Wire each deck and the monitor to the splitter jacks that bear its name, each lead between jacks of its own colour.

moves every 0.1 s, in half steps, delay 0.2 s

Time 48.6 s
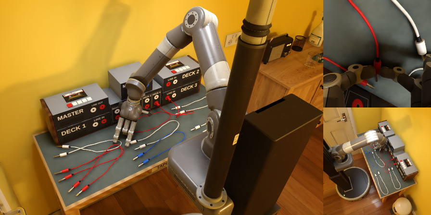C539 R468745506482598496479492403006t500485658i530607671m500514660r470602673e540599495

Rr500498501
Rr500497501
hold
hold
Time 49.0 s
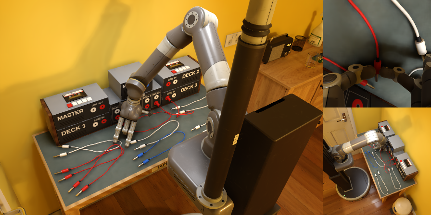C539 R468745506482598496479492403006t500485658i530607671m500514660r470598675e540599495

R501500503t500514492m500479487r500498501
R502496501t500518489m500473482
R503486497t500518488m500473481
R507474492t500519487m500472480
R512462487502506501500t500518488m500473482r500499500
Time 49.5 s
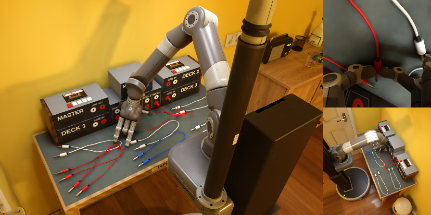C539 R468745506482598496479492403006t500485658i530606672m500514660r470596676e540599494

R518454488500514500500t500514491i500503498m500478487r500496501
R529458488500530500500t500511493i500502499m500483490r500495502
R539470490500546500500i500504498r500497501
R548484489500558500500t500513492i500506496m500480488r500501500
